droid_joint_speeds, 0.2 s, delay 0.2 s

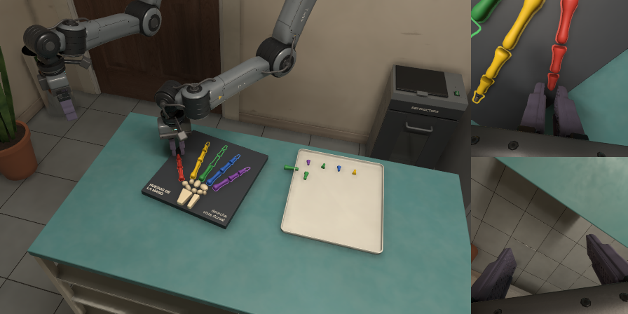R joints 29 3 0 79 9 -108 22, 584 -277 187, 0 1 -100, 52 85 0, 94. L joints 19 -6 -22 69 -57 -88 -57, 455 13 44, 0 0 -100, 68 -74 0, 16. Torso joints 574. Base. Camera 1099 608 892, -60 -36 -72, -51 86 0

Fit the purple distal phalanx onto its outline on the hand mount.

[0.00, 0.00, 0.00, 0.01, 0.00, 0.00, 0.00, 0.00, -0.35, -0.11, 0.37, 0.52, 0.21, -0.40, 0.08, 0.74, 0.000, 0.000, 0.000, 0.00]
